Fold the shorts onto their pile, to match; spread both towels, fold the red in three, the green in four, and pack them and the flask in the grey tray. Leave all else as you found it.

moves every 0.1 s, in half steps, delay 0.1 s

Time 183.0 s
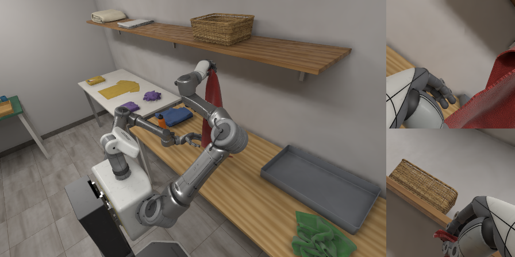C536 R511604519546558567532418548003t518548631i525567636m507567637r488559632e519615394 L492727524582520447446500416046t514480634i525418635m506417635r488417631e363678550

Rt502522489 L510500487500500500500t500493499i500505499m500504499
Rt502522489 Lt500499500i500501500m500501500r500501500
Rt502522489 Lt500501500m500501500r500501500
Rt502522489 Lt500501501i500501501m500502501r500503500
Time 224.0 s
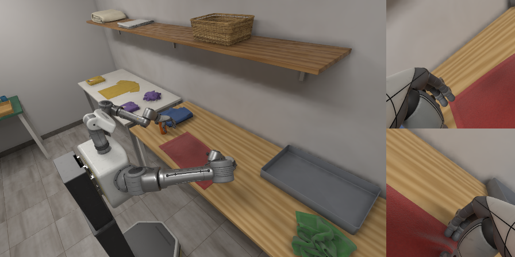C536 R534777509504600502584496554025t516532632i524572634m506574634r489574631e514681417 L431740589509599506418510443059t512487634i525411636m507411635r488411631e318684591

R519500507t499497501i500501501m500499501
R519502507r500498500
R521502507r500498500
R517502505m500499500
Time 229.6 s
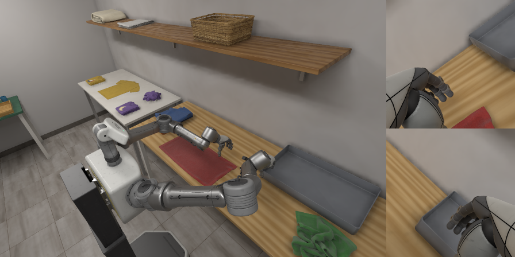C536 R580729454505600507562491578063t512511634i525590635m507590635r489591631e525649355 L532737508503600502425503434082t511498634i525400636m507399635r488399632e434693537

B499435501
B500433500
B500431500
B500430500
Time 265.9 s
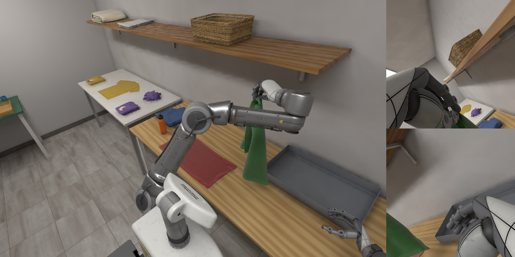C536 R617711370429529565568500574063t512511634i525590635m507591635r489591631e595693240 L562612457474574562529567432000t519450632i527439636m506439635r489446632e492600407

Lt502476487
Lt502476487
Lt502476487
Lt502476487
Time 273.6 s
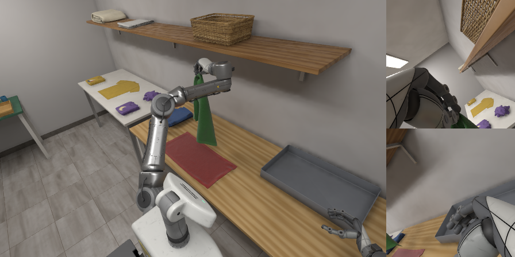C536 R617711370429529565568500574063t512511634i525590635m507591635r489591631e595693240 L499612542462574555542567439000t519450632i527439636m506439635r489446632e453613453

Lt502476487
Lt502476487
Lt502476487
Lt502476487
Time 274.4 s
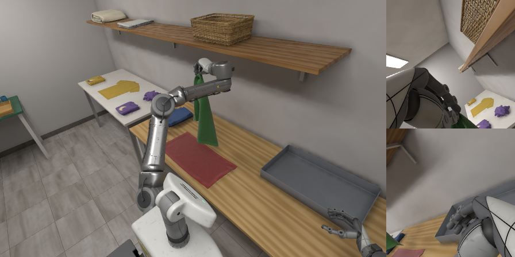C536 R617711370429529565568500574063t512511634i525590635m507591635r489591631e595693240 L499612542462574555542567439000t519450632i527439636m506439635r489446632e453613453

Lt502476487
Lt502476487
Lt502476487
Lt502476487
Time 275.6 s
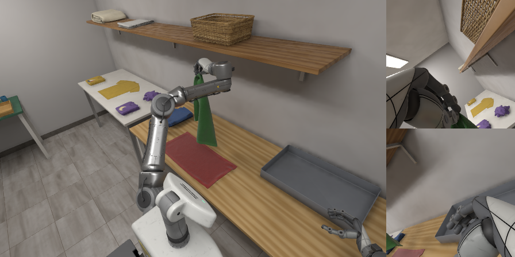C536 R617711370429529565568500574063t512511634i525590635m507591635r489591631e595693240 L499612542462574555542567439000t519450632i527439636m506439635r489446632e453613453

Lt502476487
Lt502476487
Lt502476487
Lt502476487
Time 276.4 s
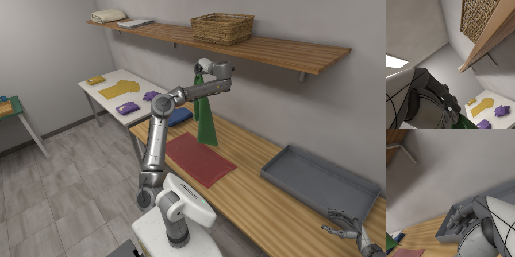C536 R617711370429529565568500574063t512511634i525590635m507591635r489591631e595693240 L499612542462574555542567439000t519450632i527439636m506439635r489446632e453613453

Lt502476487
Lt502476487
Lt502476487
Lt502476487
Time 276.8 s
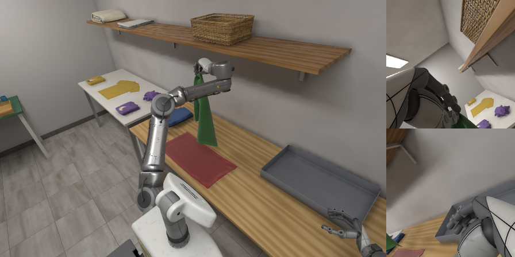C536 R617711370429529565568500574063t512511634i525590635m507591635r489591631e595693240 L499612542462574555542567439000t519450632i527439636m506439635r489446632e453613453

Lt502476487
Lt502476487
Lt502476487
Lt502476487
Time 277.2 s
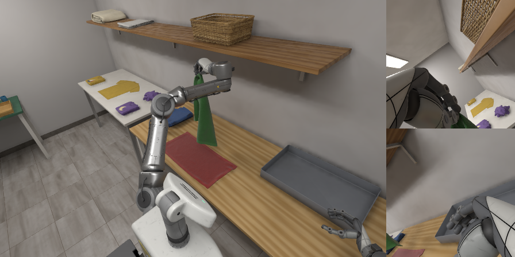C536 R617711370429529565568500574063t512511634i525590635m507591635r489591631e595693240 L499612542462574555542567439000t519450632i527439636m506439635r489446632e453613453

Lt502476487
Lt502476487
Lt502476487
Lt502476487
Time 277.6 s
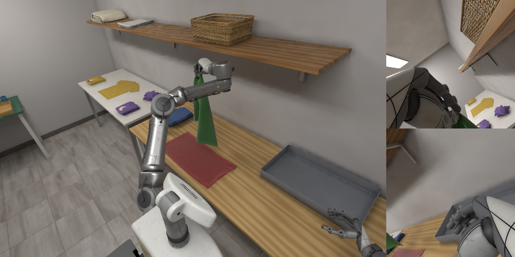C536 R617711370429529565568500574063t512511634i525590635m507591635r489591631e595693240 L499612542462574555542567439000t519450632i527439636m506439635r489446632e453613453

Lt502476487
Lt502476487
Lt502476487
Lt502476487
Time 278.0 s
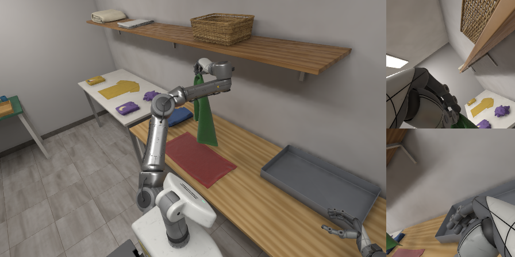C536 R617711370429529565568500574063t512511634i525590635m507591635r489591631e595693240 L499612542462574555542567439000t519450632i527439636m506439635r489446632e453613453

Lt502476487
Lt502476487
Lt502476487
Lt502476487
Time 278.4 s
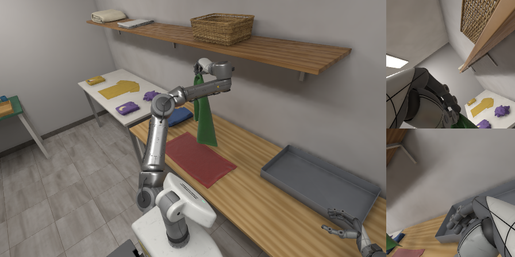C536 R617711370429529565568500574063t512511634i525590635m507591635r489591631e595693240 L499612542462574555542567439000t519450632i527439636m506439635r489446632e453613453

Lt502476487
Lt502476487
Lt502476487
Lt502476487
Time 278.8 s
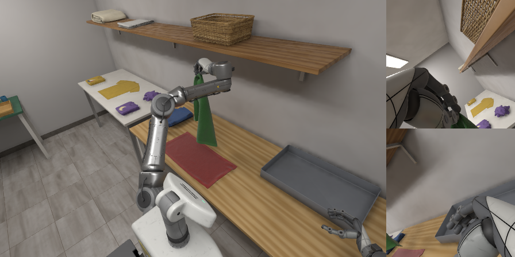C536 R617711370429529565568500574063t512511634i525590635m507591635r489591631e595693240 L499612542462574555542567439000t519450632i527439636m506439635r489446632e453613453

Lt502476487
Lt502476487
Lt502476487
Lt502476487
Lt502476487
Lt502476487
Lt502476487
Lt502476487
L498498498t502476487 B500501500
L501498496t502476487 B500502500
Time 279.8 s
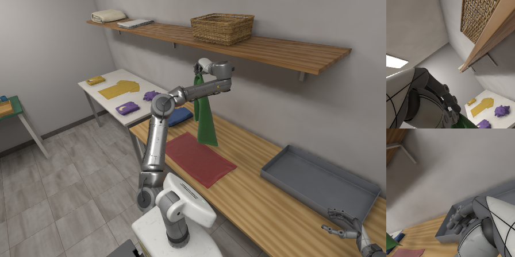C536 R617711370429529565568500574063t512511634i525590635m507591635r489591631e595693240 L499612542462574555542567439000t519450632i527439636m506439635r489446632e453613453

L501500494t502476487 B500503500
L501500494t502476487 B500504500
L503498492t502476487 B500504501
L506498491t502476487 B500505501
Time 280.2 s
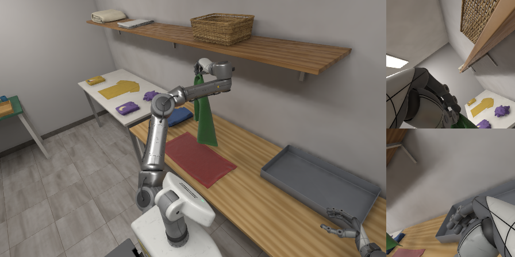C536 R616711371429529565568500574063t512511634i525590635m507591635r489591631e595693241 L499612542462574555542567439000t519450632i527439636m506439635r489446632e453613454

L506500489t502476487 B500506501
L508500487t502476487 B500507500
L508498487t502476487 B500508501
L510498485t502476487 B500509501
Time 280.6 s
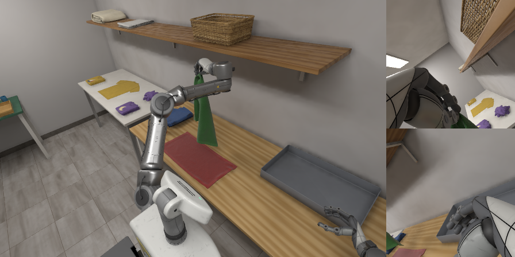C536 R615711373429529565567500574063t512511634i525590635m507591635r489591631e593693243 L499612542462574555542567439000t519450632i527439636m506439635r489446632e452613455

L510498485t502476487 B500510501
L510500485t502476487 B500510501
L513500482t502476487 B500511501
L515500480t502476487 B500512501
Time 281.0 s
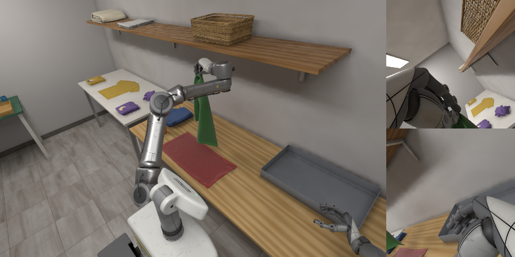C536 R612711377429529564567500574063t512511634i525590635m507591635r489591631e591693246 L499612542462574555542567439000t519450632i527439636m506439635r489446632e451613457

L517498481t502476487 B500512501
L515498480498502500500t502476487 B500513502
L516498478t502476487e520494489 B500513502
L518498477t502476487 B500514501
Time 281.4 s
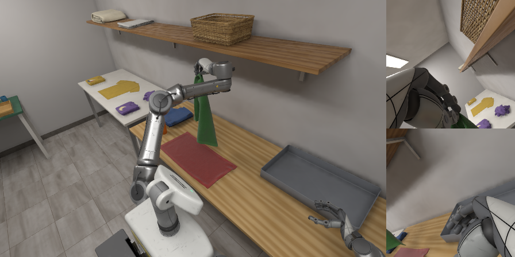C536 R608711381429529564567500574063t512511634i525590635m507591635r489591631e588693250 L499612542462574555542567439000t519450632i527439636m506439635r489446632e450612460

L520498477t502476487 B500515501
L522500475t502476487 B500516502
L522500475t502476487 B500516502
L520500475t502476487 B500516502
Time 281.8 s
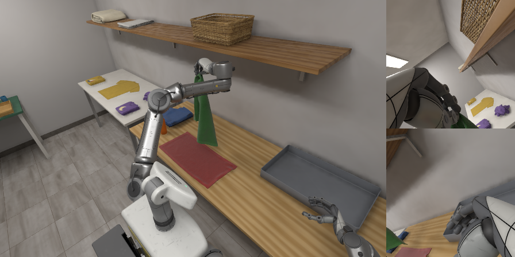C536 R604711386429529564567500575063t512511634i525590635m507591635r489591631e584693256 L499612542462574555542567439000t519450632i527439636m506439635r489446632e448611462

L523498473t502476487 B499517502
L523498471t502476487 B499517502
L523498471t502476487 B500517501
L523498473500502498500t502476487e527496486 B500517501
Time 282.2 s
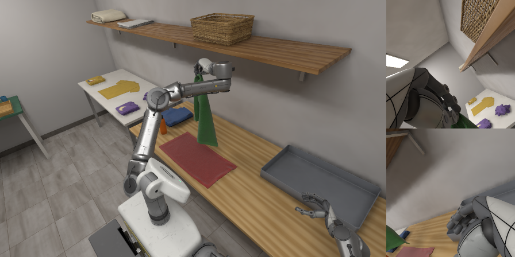C536 R599711392428529563566500575063t512511634i525590635m507591635r489591631e580693261 L499612541461574555543567439000t519450632i527439636m506439635r489446632e447611465

L527500474t502476487 B500518502
L525498472t502476487 B500518502
L523498471t502476487 B500519502
L525500472t502476487 B500519502
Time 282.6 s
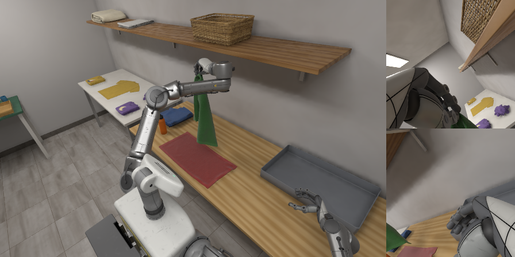C536 R594711398428529563566500575063t512511634i525590635m507591635r489591631e575693267 L499612541462574555543567439000t519450632i527439636m506439635r489446632e446610468

L527498472t502476487 B500519502
L525498472t502476487 B500518502
L527498470500502500500t502476487 B500518502
L525498470t502476487e531500481 B500518502
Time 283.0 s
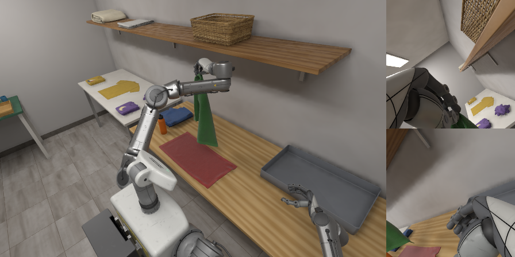C536 R588711405428529563565500576063t512511634i525590635m507591635r489591631e570693274 L499612542462574555543567439000t519450632i527439636m506439635r489446632e445610471

L525498470t502476487 B500519502
L525498472t502476487 B500519502
L523500473t502476487 B500518502
L525500474t502476487 B499517502
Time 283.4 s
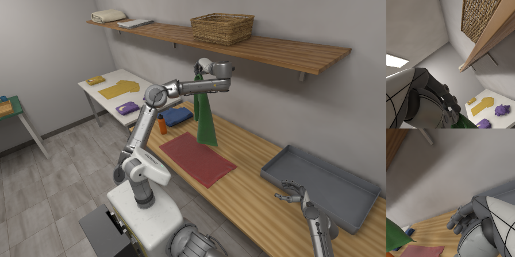C536 R582711411427529562565500576063t512511634i525590635m507591635r489591631e566693280 L499612542462574555543567439000t519450632i527439636m506439635r489446632e444610473

L525498470t502476487e534502477 B499517502
L525498470500502500500t502476487e533500473 B500517502
L521496471t502476487e532502475 B500517502
L522500477t502476487e534506477 B500517501
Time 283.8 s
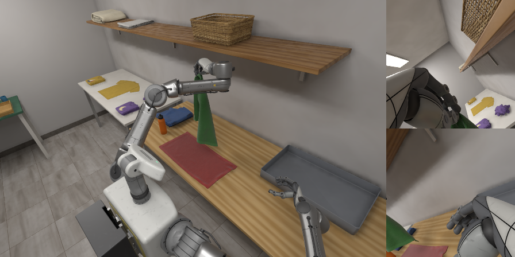C536 R577711417427529562565500576063t512511634i525590635m507591635r489591631e561693286 L499612541462574555543567439000t519450632i527439636m506439635r489446632e444609474

L522500477t502476487e534506477 B500517501
L520498475t502476487e532508479 B500516502
L520498475t502476487e532510479 B500515502
L518498477t502476487e532510479 B500514502
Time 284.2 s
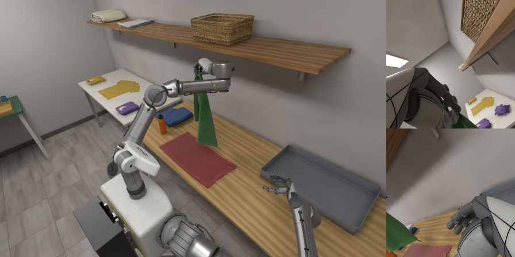C536 R572711423427529561564500577063t512511634i525590635m507591635r489591631e557693291 L499613542462574555543567439000t519450632i527439636m506439635r489446632e443610475

L518498477t502476487e529510480 B500514501
L518500479500502500500t502476487e529510482 B500514501
L515498480t502476487e529512482 B500513501
L513498482t502476487e529512482 B500512502
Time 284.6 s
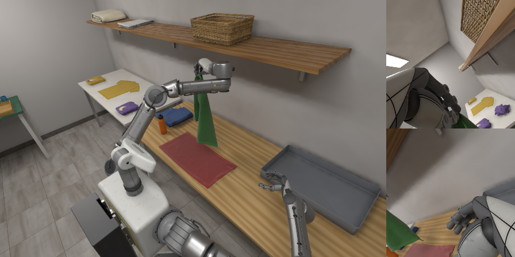C536 R568711427426529561564500577063t512511634i525590635m507591635r489591631e553693296 L499613541462574555543567439000t519450632i527439636m506439635r489446632e444610475

L513498482t502476487e529512482 B500511502
L513498480t502476487 B500511501
L513498484t502476487 B500510501
L510500485t502476487 B500509501
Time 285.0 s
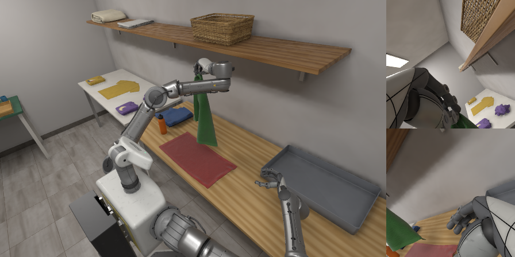C536 R565711431426529561564500577063t512511634i525590635m507591635r489591631e550693300 L499612541462574555543567439000t519450632i527439636m506439635r489446632e444611475

L508500487t502476487 B500508501
L506498487t502476487 B500508500
L506498489t502476487 B500507500
L504498490t502476487e518510487 B500506501
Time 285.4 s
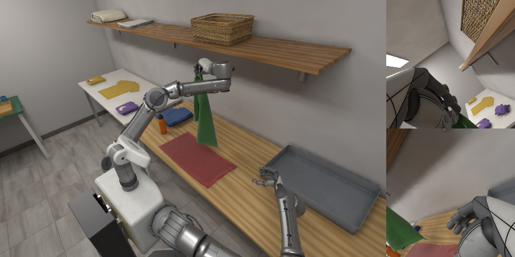C536 R562711434426529561563500577063t512511634i525590635m507591635r489591631e548693303 L499612541462574555543567439000t519450632i527439636m506439635r489446632e444613476

L503500492t502476487e519510485 B500505501
L501498492t502476487 B500504500
L499498494t502476487 B500504500
L499498496t502476487
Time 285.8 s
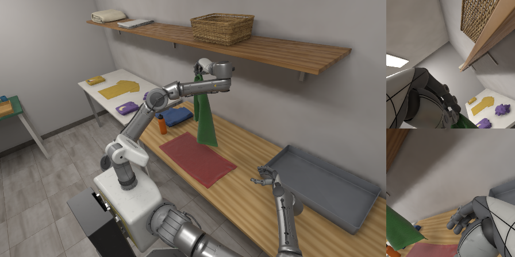C536 R561711435426529561563500577063t512511634i525590635m507591635r489591631e546693304 L499612542461574555543567439000t519450632i527439636m506439635r489446632e445613475

L496500497t502476487
Lt502476487
Lt502476487
L496498497t502476487
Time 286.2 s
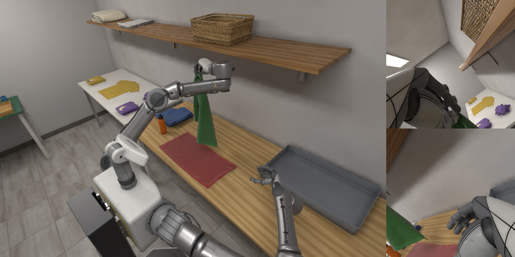C536 R560711436426529561563500577063t512511634i525590635m507591635r489591631e546693305 L499613542461574555543567439000t519450632i527439636m506439635r489446632e444614475

Lt502476487
Lt502476487
Lt502476487
Lt502476487
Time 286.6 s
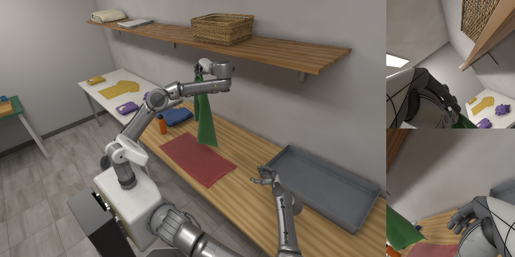C536 R560711436426529561563500577063t512511634i525590635m507591635r489591631e546693305 L499612541461574555543567439000t519450632i527439636m506439635r489446632e445614475

Lt502476487
Lt502476487
Lt502476487
Lt502476487
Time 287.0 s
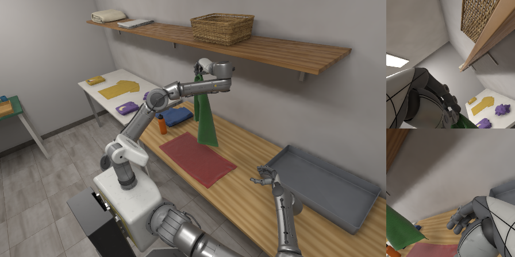C536 R560711436426529561563500577063t512511634i525590635m507591635r489591631e546693305 L499612541461574555543567439000t519450632i527439636m506439635r489446632e445614475

Lt502476487
Lt502476487
Lt502476487
Lt502476487
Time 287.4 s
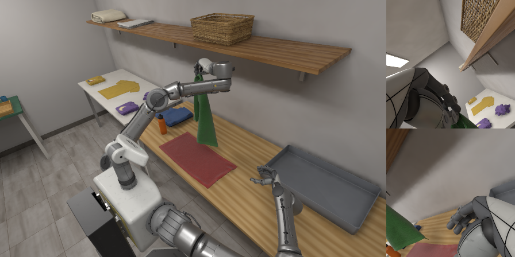C536 R560711436426529561563500577063t512511634i525590635m507591635r489591631e546693305 L499612541461574555543567439000t519450632i527439636m506439635r489446632e445614475

Lt502476487
Lt502476487
Lt502476487
Lt502476487
Lt502476487
